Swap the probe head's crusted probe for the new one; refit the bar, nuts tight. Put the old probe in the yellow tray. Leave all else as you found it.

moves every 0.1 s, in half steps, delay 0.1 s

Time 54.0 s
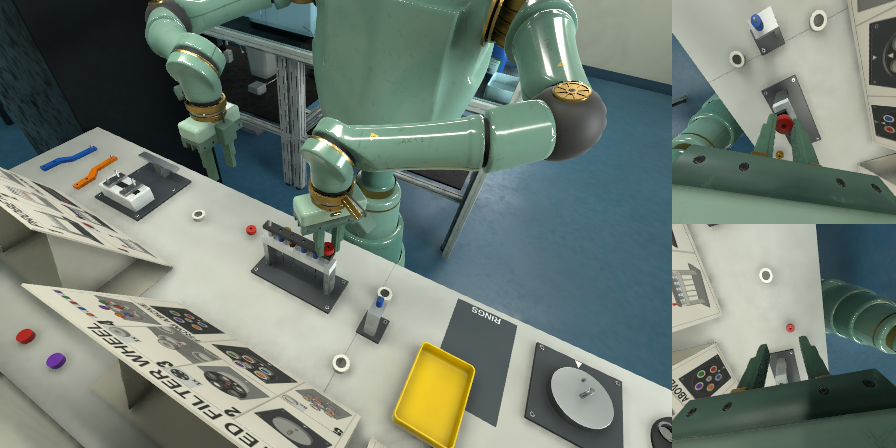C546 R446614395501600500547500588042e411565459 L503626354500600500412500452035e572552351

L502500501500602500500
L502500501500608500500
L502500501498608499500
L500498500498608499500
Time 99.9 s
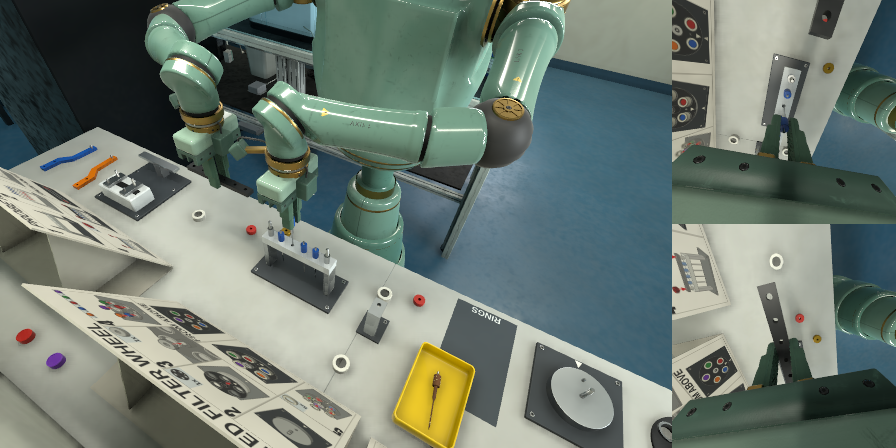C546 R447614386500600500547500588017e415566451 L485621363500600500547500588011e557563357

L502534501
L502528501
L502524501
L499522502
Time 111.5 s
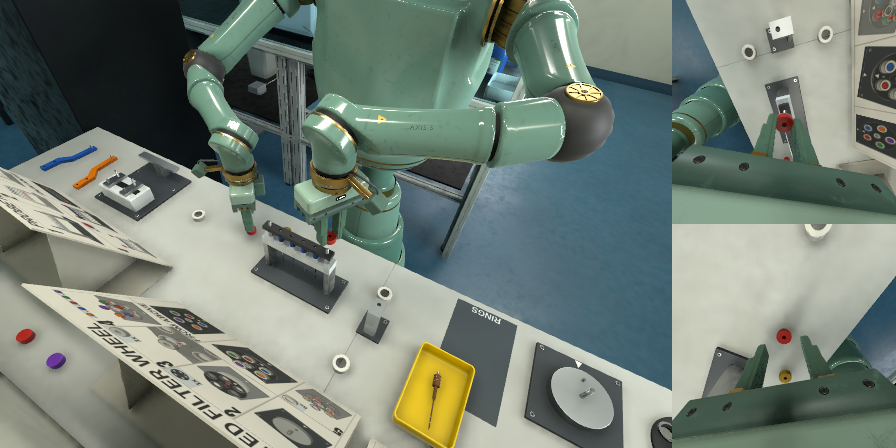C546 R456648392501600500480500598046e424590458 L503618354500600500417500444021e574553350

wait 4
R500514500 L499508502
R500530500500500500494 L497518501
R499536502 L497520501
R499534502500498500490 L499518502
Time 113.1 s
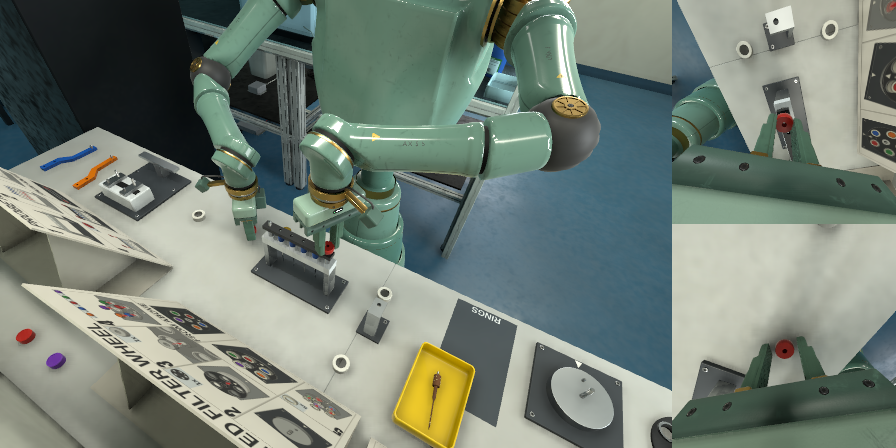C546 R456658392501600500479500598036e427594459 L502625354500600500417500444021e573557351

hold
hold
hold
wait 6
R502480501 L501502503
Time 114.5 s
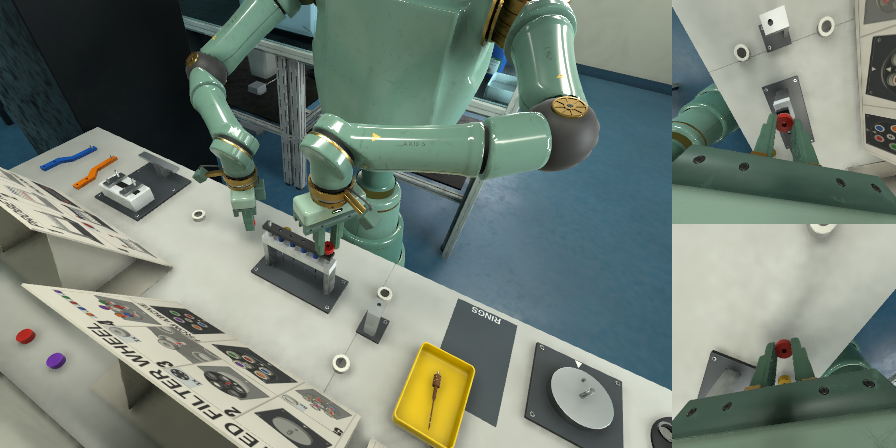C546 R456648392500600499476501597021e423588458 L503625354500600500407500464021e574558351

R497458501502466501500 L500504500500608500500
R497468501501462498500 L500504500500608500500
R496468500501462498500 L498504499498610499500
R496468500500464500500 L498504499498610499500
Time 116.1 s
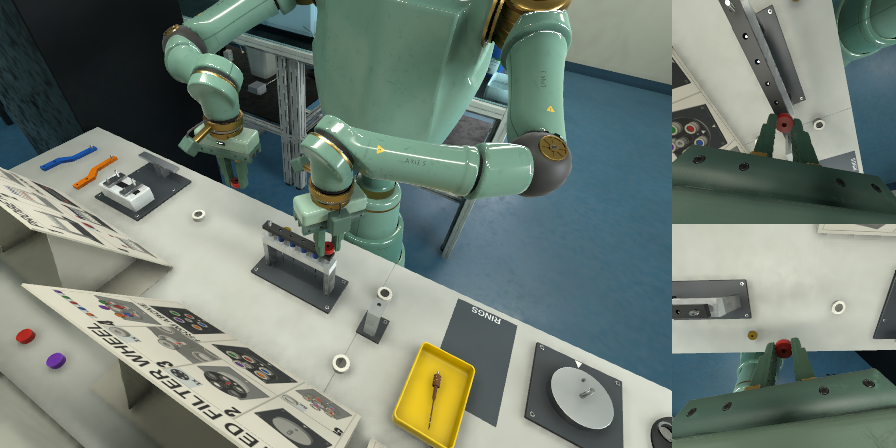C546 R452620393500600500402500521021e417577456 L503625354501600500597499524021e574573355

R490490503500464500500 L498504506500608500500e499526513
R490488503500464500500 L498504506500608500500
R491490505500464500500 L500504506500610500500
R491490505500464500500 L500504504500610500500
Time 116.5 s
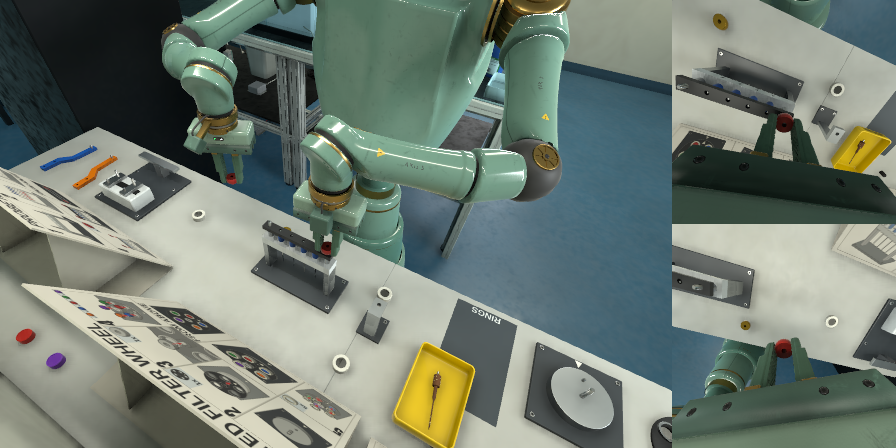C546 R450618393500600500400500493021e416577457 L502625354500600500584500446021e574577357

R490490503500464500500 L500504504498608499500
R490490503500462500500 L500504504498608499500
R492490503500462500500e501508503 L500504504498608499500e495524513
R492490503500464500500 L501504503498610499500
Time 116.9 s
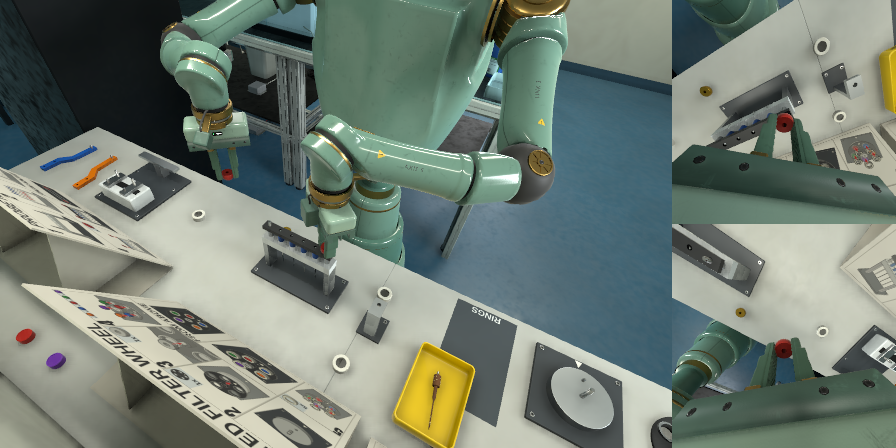C546 R448616394500600500406500465021e416577458 L502625354500600500518500402021e574580359

R492490503500468500500 L501504503499592497514
R493492501500474500500 L501504503500518500510
R496494500500482500500 L500502500500438500500
R497496501500488500500 L501498498500400500500
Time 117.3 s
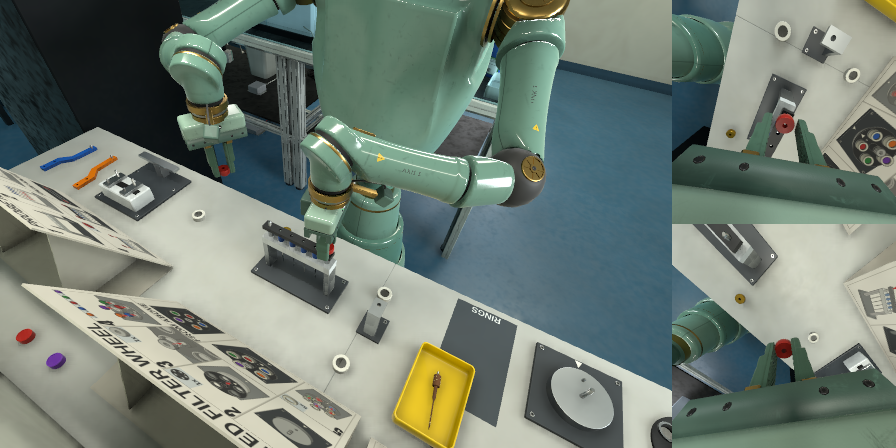C546 R446614394500600500417500445021e416578458 L502626354500600500483500401031e573581360

R499498502500494500500 L502498501500392500500e503488493
R499498502500498500500 L501498503500392500500
L502498501500394500500
L500498500501392503500
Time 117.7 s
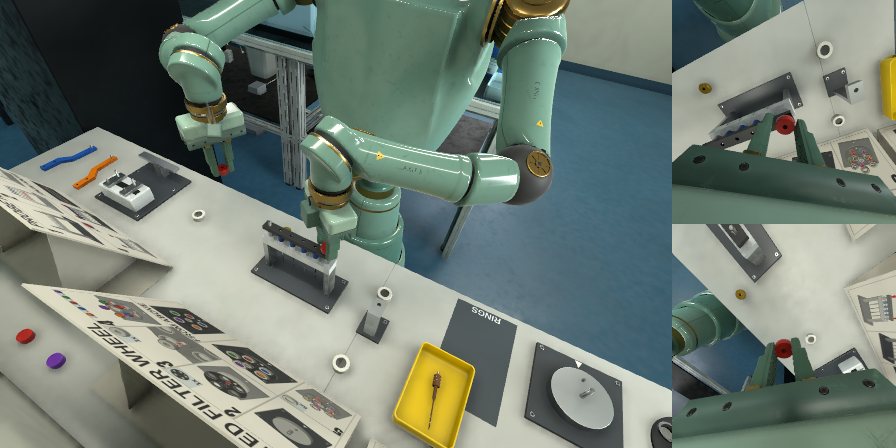C546 R446614395500600500419500441021e416577458 L502626354501600500560500420031e574578358

R502500501 L500498500501392503500
L502498501500394500500e500488496
L500498500500394500500
L499500502502392501500
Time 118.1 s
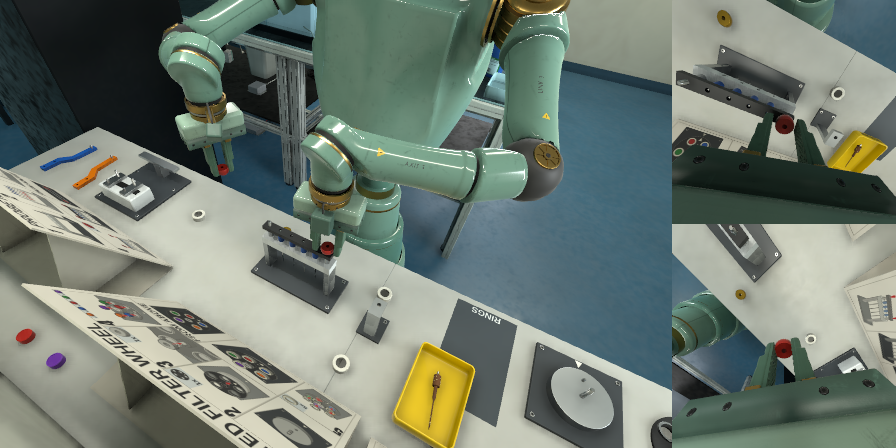C546 R446614395500600500419500441021e416577458 L503625354500600500599500489031e574574356

L502498501502394501500
L502498501502394501500
L499498502500394500500
L499498502500394500500
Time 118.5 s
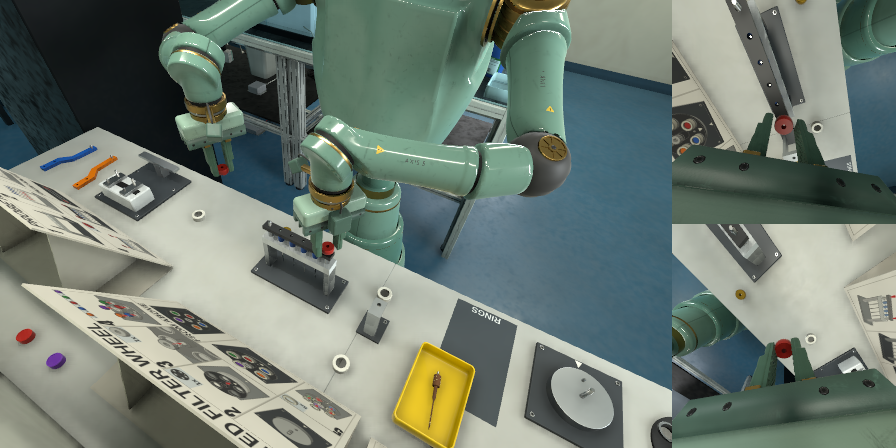C546 R446614395500600500419500441021e416577458 L503625354500600500576500565031e574570354

L499498502502394501500
L502500501502394501500e502490496
L502498501500394500500
L499498502501394503500
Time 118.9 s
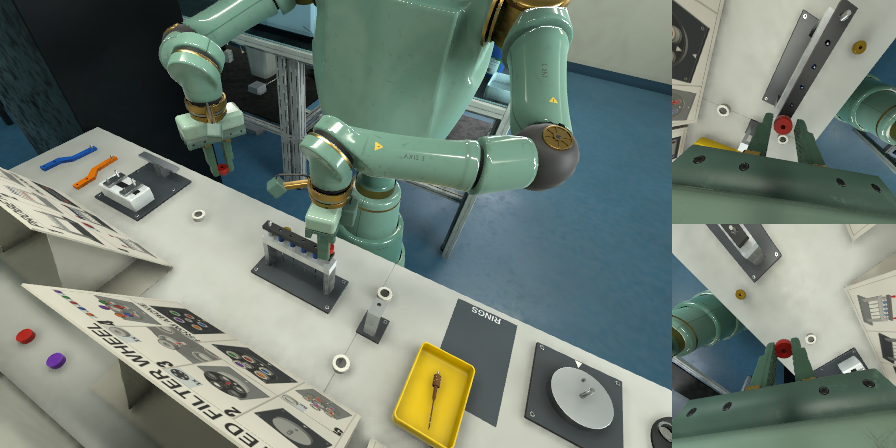C546 R446614395500600500419500441021e416577458 L503625354501600500504500600031e574567353

L500498500501394503500
L502498501502394501500
L502500501502394501500
L500500500500394500500
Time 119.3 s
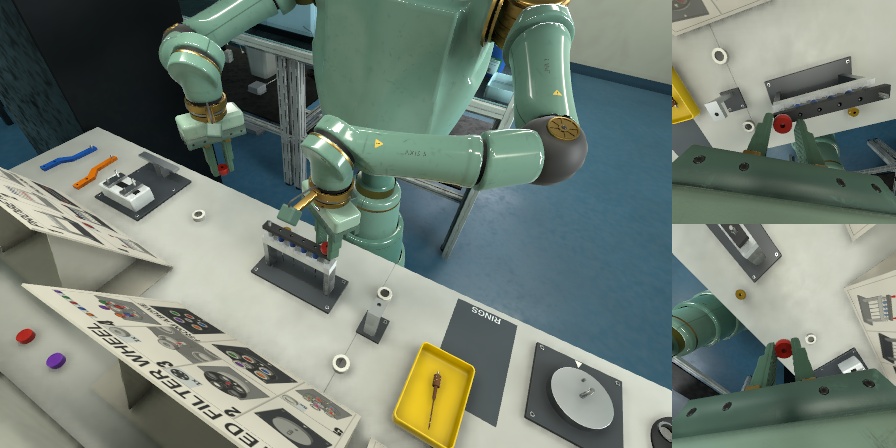C546 R446614395500600500419500441021e416577458 L502625354500600500430500572031e574562352

L500498500500392500500
L499498502502394501500e499488497
L501498503502394501500
L502498501502394501500
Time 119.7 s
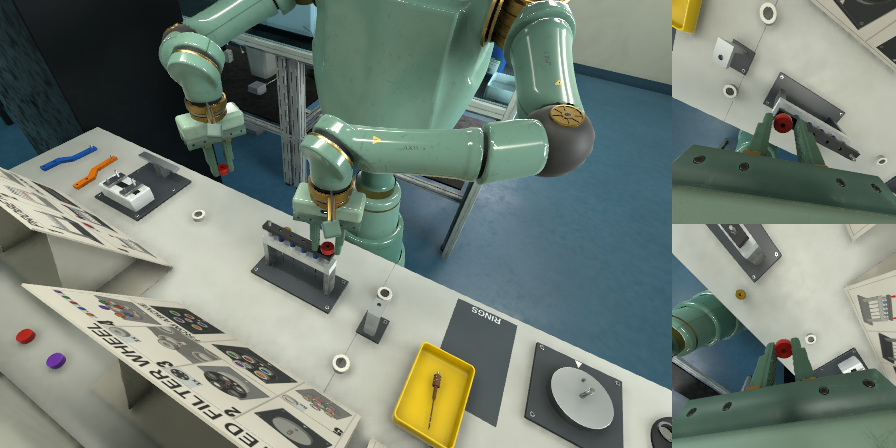C546 R446614395500600500419500441021e416577458 L502625354500600500400500498031e574559351

L500498500499402502500
L500498500500438500500
L501498503500480500500
hold
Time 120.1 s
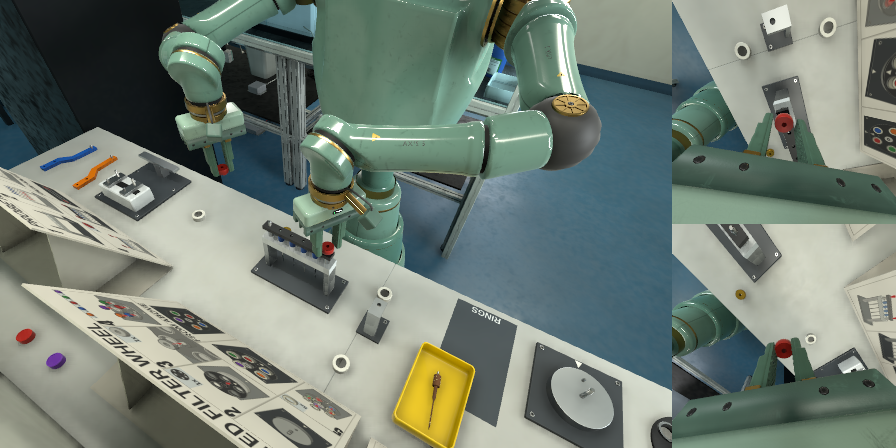C546 R446614395500600500419500441021e416577458 L502625354500600500418500443031e573556351

L500500500500500500500
L500500500
L500500500500508500469
L502498501500546500500
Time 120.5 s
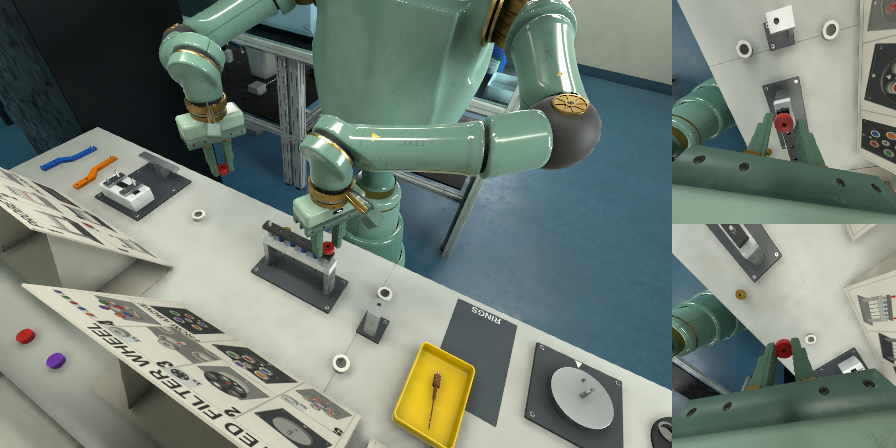C546 R446614395500600500419500441021e416577458 L502625354500600500417500444031e573556351

L500498500500586500500
L500498500500604500500
L500498500498606499500
L500498500498608499500e502524505
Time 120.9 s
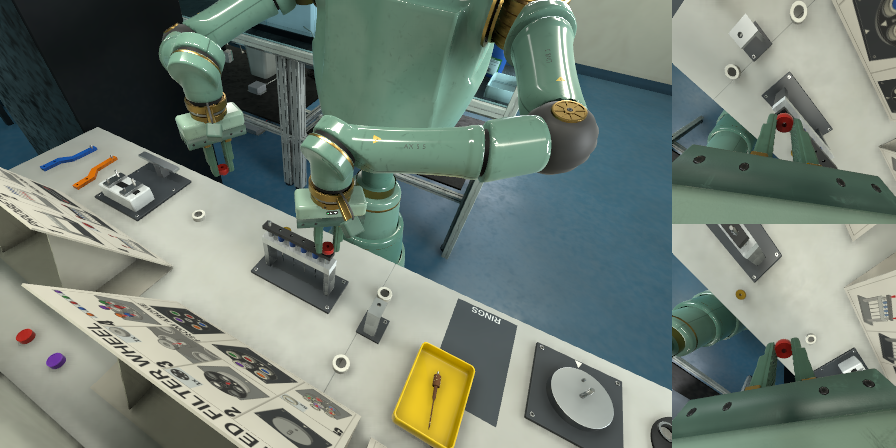C546 R446614395500600500419500441021e416577458 L503625354500600500400500504021e574560351

L498498499500608500500
L498498499500606500500
L497498501498606499500
L496498500498606499500
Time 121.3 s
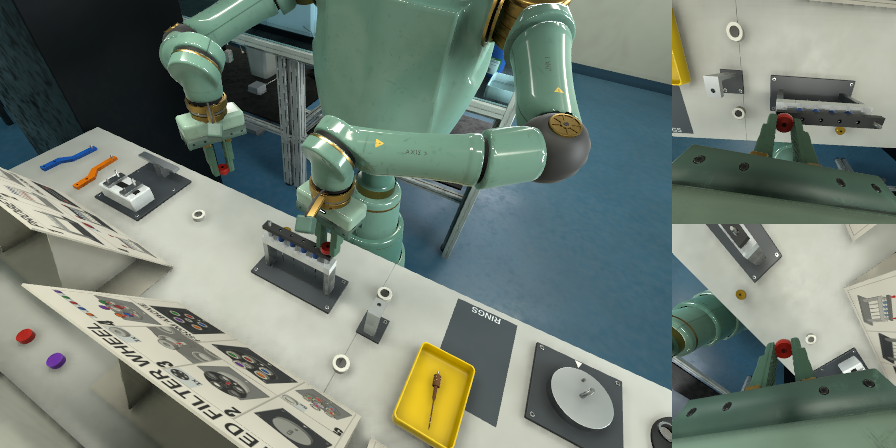C546 R446614395500600500419500441021e416577458 L503625354500600501434500575021e574564353

L496498500500608500500
L496498500499608502500
L495498502497606501500
L495498502498606499500
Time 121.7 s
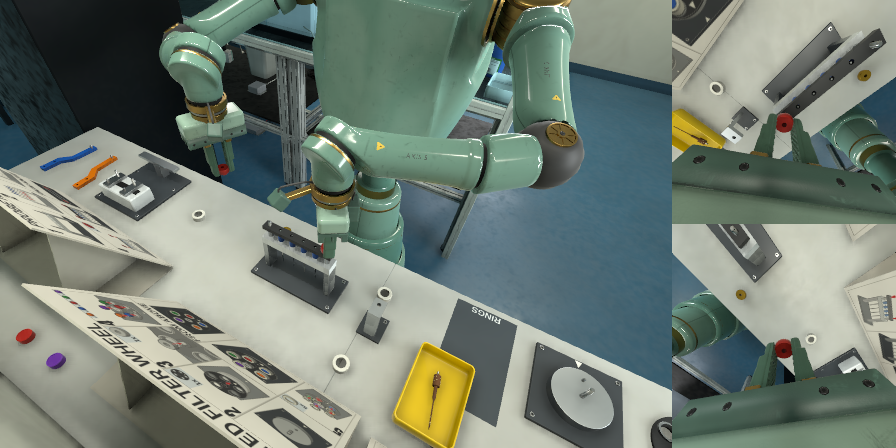C546 R446614395500600500419500441021e416577458 L503625354500600500511500599021e575567353

L494498504500606500500e499524508
L496498505499608502500
L496498505499608502500
L496498505500608500500
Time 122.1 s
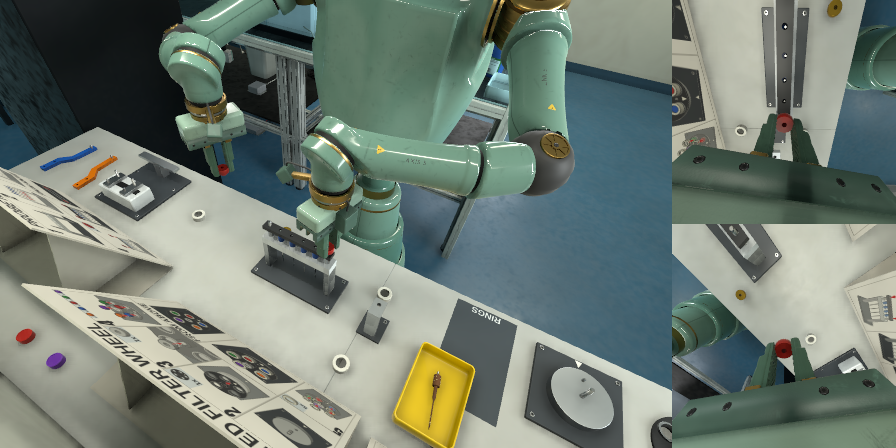C546 R446614394500600500419500441021e416577458 L503625354501600500580499560021e575572355

L496498505500606500500
L498498506499606502500
L498498506499608502500
L498498506498608499500
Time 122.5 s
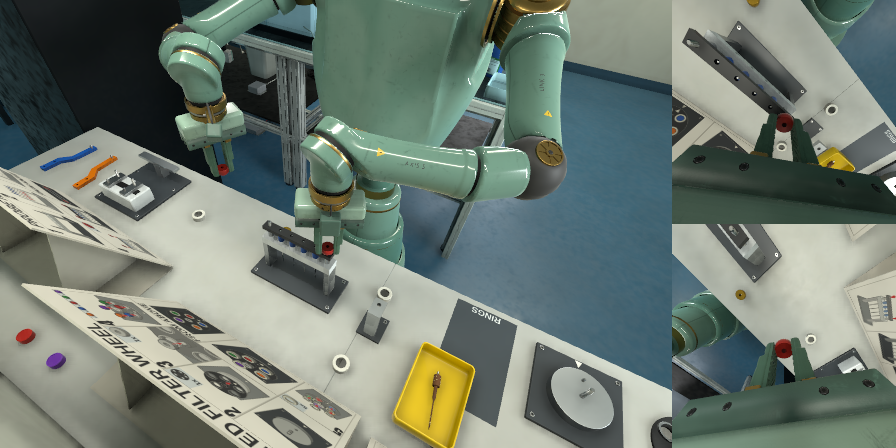C546 R446614394500600500419500441021e416577458 L503625353500600500599500483021e574575356

L500498506498608499500e495522511
L500498506500608500500
L500498504500606500500
L500498504500608500500
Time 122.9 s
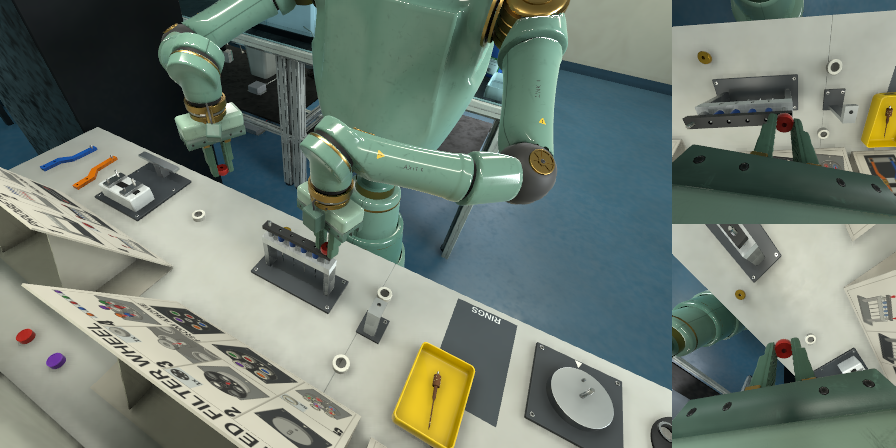C546 R446614394500600500419500441021e416577458 L502625354500600500555500416021e574579358

L500498504498606499500
L501498503498608499500
L501498503498592499514e495518511
L502498501498516499510
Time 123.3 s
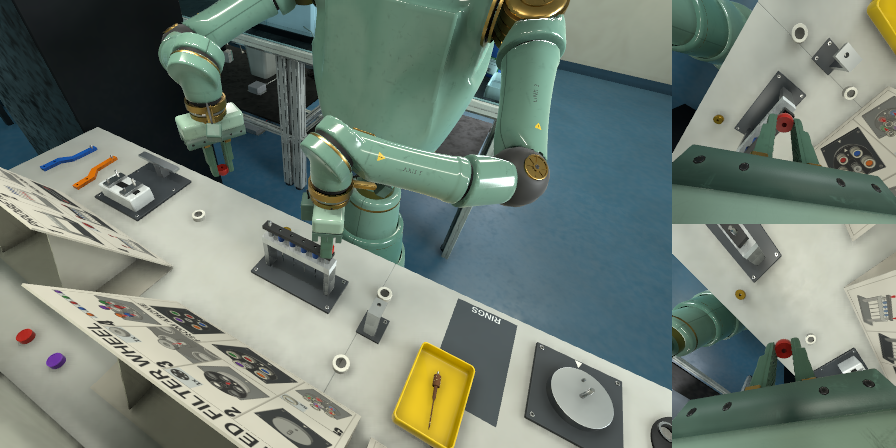C546 R446614395500600500419500441021e416577458 L502625354500600500478500402021e573582360

L502498501500436500500
L502500501502400501500
L500500500500394500500
L499500502500394500500
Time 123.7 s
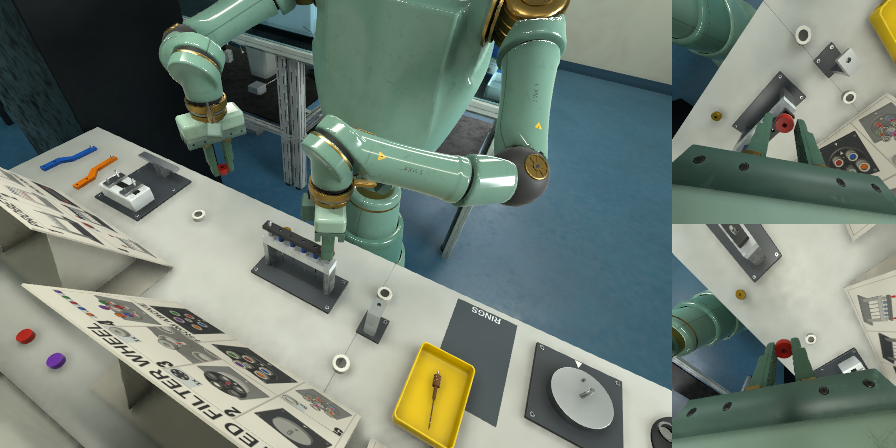C546 R446614395500600500419500441021e416577458 L503625354500600500523500403031e574579359

L501498503502394501500e502488494
L502498501502392501500
L500500500500392500500
L500500500500392500500
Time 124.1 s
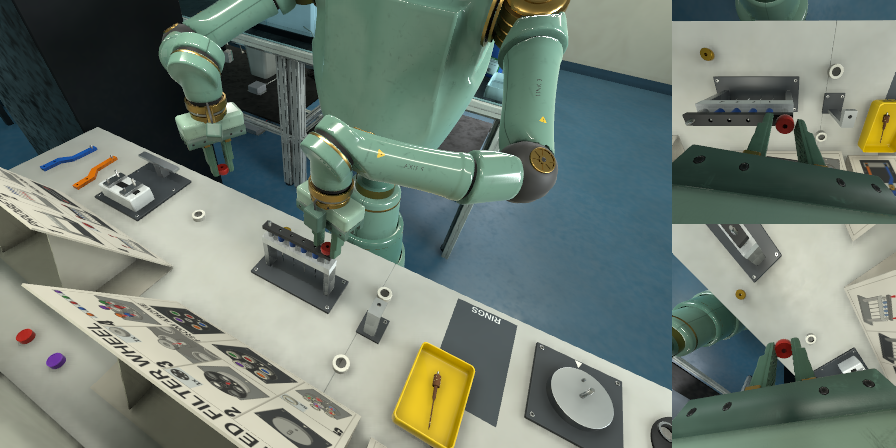C546 R446614395500600500419500441021e416577458 L502625354500600500587500451031e574576357

L500498500499392502500
L501498503502394501500
L502498501502394501500e500490496
L502500501500392500500
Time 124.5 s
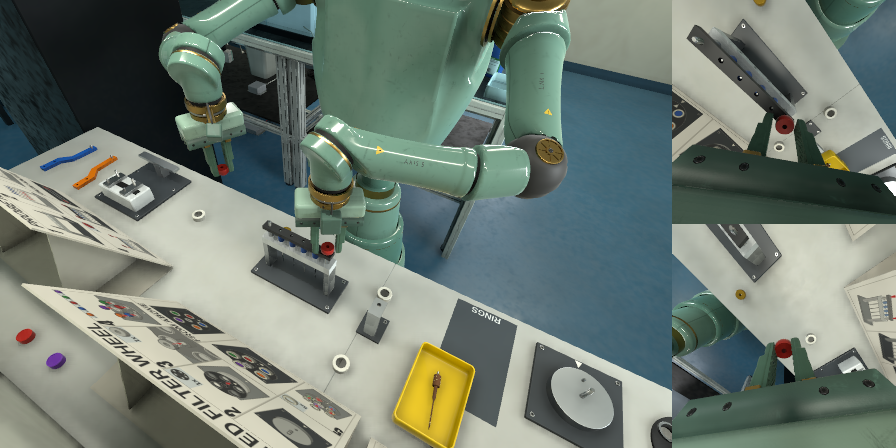C546 R446614395500600500419500441021e416577458 L502625354500600500595500530031e574572355

L499500502500394500500
L499498502502394501500
L502498501502394501500
L502498501502392501500
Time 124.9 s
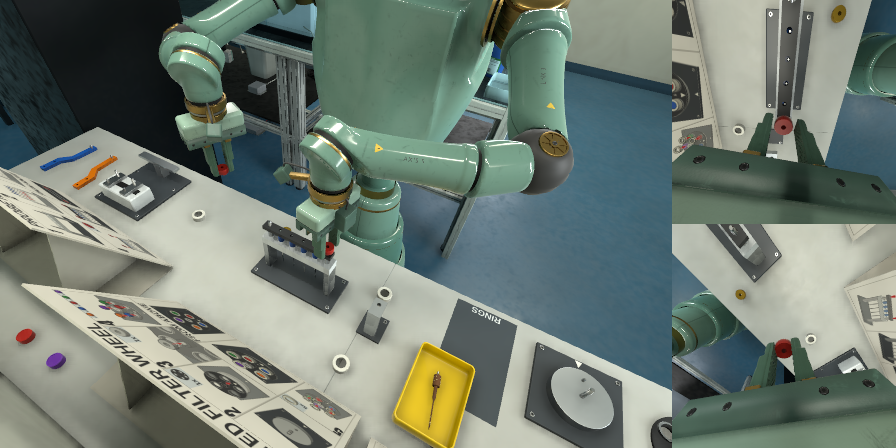C546 R446614395500600500419500441021e416577458 L502625354500600500544500590031e574568354

L499500502502394501500
L500500500500394500500e500488496
L500498500500394500500
L502498501499392502500
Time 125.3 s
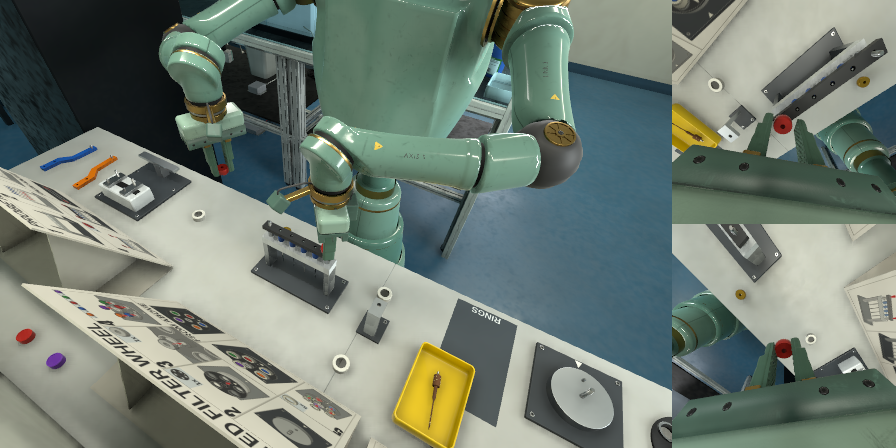C546 R446614395500600500419500441021e416578458 L502626354500600500464500593031e574565353

L502498501501394503500
L502498501502394501500
L500500500502394501500
L499500502502394501500
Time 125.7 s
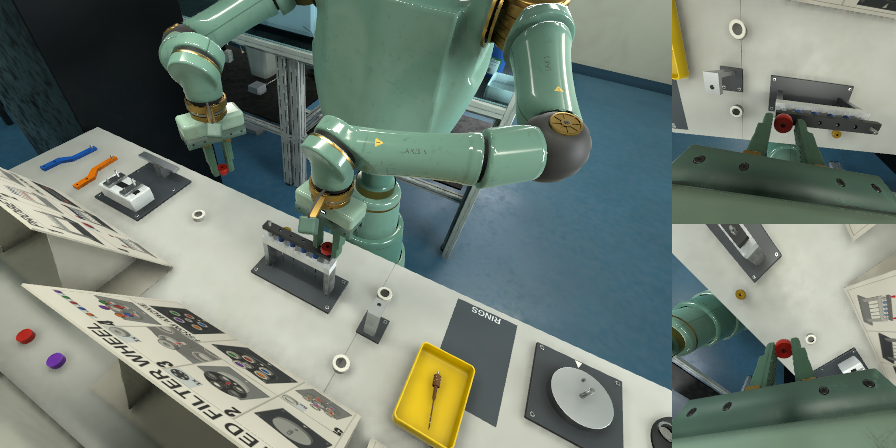C546 R446614395500600500419500441021e416577458 L503625354500600500407500538031e574561352

L499498502500394500500e498488499
L502498501500394500500
L502500501501400503500
L500500500499438502500
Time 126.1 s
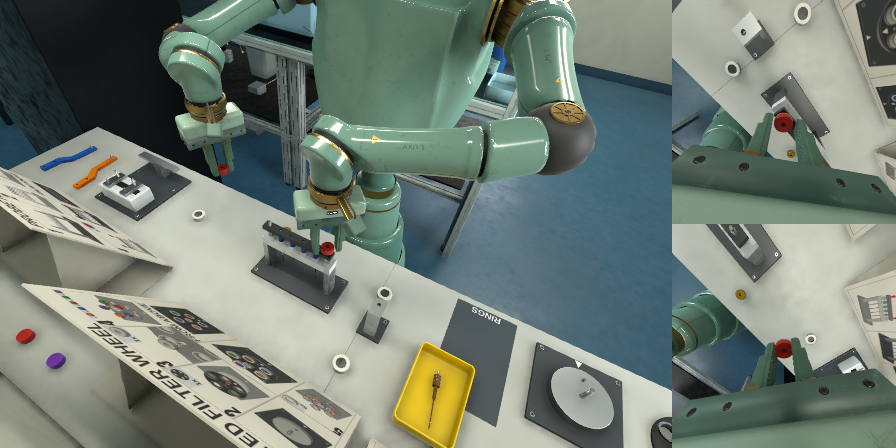C546 R446614395500600500419500441021e416577458 L503625354500600500409500459031e574558351

L500498500500480500500
hold
hold
L501500503500546500469
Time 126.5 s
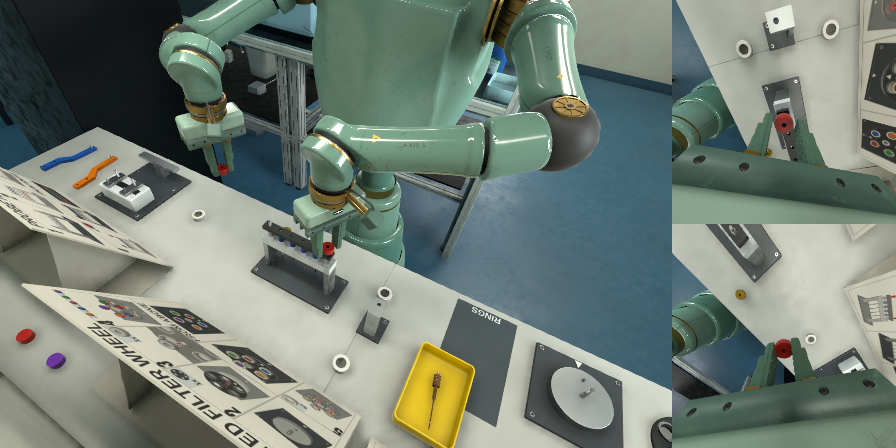C546 R446614395500600500419500441021e416577458 L502625354500600500418500443031e573557351

L501500503500590500500
L500500500498606499500
L500500500498608499500
L500500500500606500500
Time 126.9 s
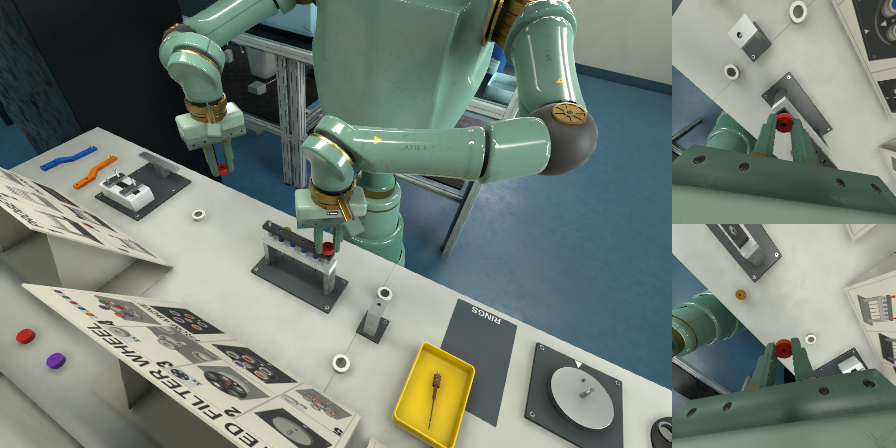C546 R446614395500600500419500441021e416577458 L503625354500600500400500504021e574560352

L498500499500606500500
L497500501498608499500
L497500501498608499500e498524506
L497500501498606499500
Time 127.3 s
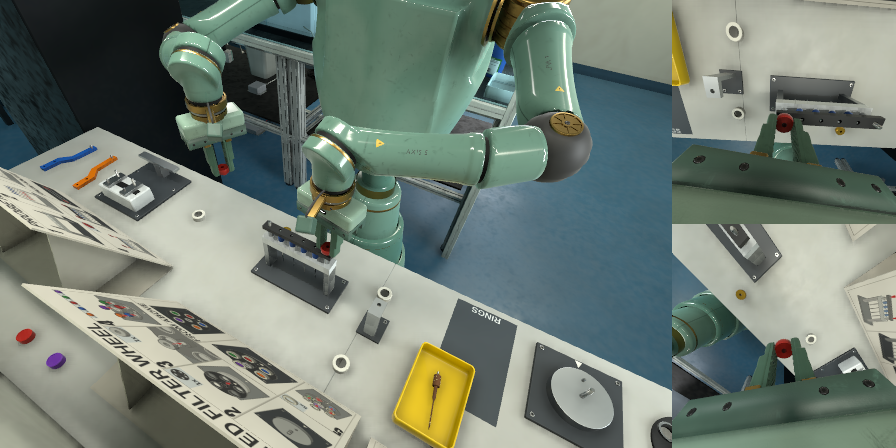C546 R446614395500600500419500441021e416577458 L503625354500600500435500576021e575564353

L497500501498606499500
L497500501498606499500
L495500502498608499500
L497500503498608499500
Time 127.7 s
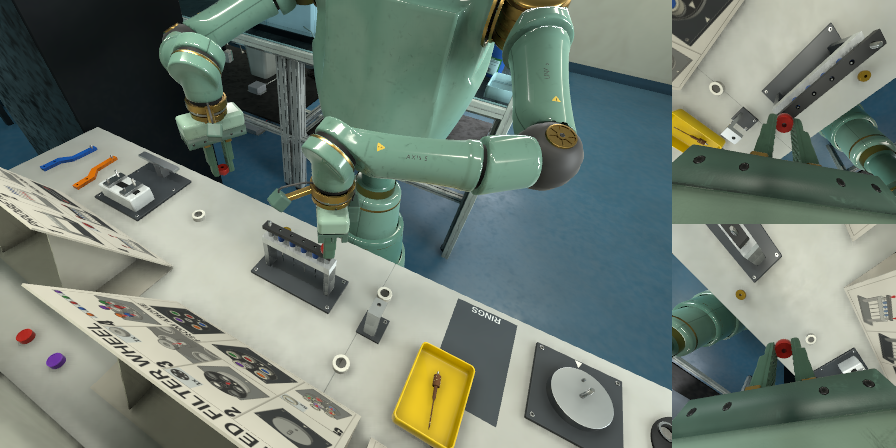C546 R446614395500600500419500441021e416577458 L503625354500600501510499599021e575568354

L497500503498608499500
L496500505498608499500e499522508
L496500505499606502500
L496500505500606500500
